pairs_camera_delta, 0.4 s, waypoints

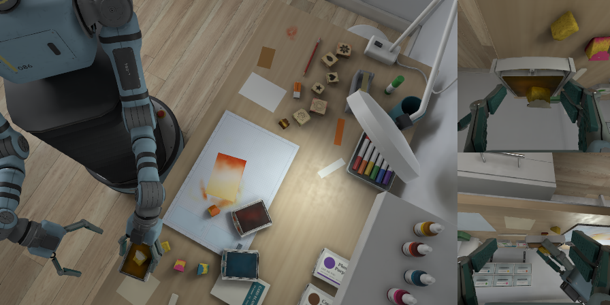R -390 278 947, 72 44 54, 35 -90 27, 112. L -255 298 959, -26 83 49, 93 35 -10, 88. Camera 1087, 0 -28 -96

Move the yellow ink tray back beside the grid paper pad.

R: position x=+0 y=+0 z=+0 rotation rx=+0.0 ry=+0.0 rz=+0.1 grip=-1 | L: position x=+125 y=-98 z=+30 rotation rx=+0.3 ry=-7.2 rz=-24.4 grip=-11
